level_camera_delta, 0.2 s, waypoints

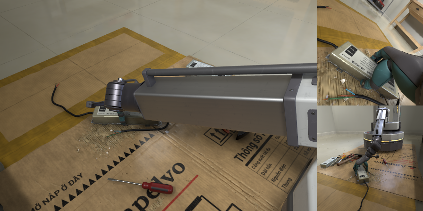R -121 621 629, -1 100 10, 3 -10 99, 64, tips 15 9 123, 21 90 123, 4 86 123, -12 87 120, -28 93 103. Camera 655, 0 68 73, 100 0 0

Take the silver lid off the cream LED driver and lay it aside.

R500492502495500500484t504547483i499473500m500483497r500494500l500499500
